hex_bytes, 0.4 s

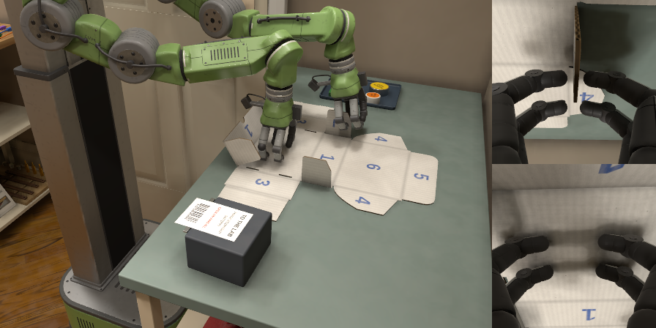R 77 596 946, 1 100 0, 36 -1 93, 47, tips 18 -32 130, 18 31 130, -18 32 131, -18 -31 130. L 272 558 1014, 29 95 -11, 37 0 93, 15, tips 18 17 131, 18 -15 130, -18 -15 131, -18 15 130. Base. Camera 597, 0 55 83, 100 0 0

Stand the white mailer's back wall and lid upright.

80080080080080080090280E7FF7FE8008008008008008008007F27FF800800800800800800FBC8007BF7FA80084A80180084A8018007B6801800800800
